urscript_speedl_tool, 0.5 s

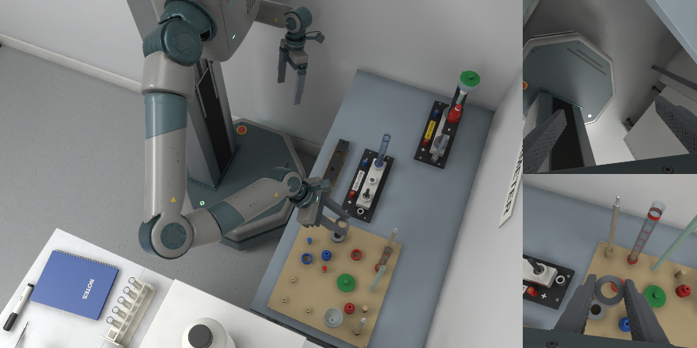R 147 1380 524, 63 76 -16, -25 0 -97, 40. L 5 1472 1059, -13 92 -36, 38 -29 -88, 128. Base. Camera 2309, -5 89 45, 100 6 0

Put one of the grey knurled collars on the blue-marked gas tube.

speedl(in_tool([0.107, -0.205, -0.032, 0.11, -0.01, -0.13]), a=5) # right
rq_move(195) # right
speedl(in_tool([0.000, 0.000, 0.000, 0.00, 0.00, 0.00]), a=5) # left
rq_move(0) # left
set_base([0.000, 0.000, 0.000])
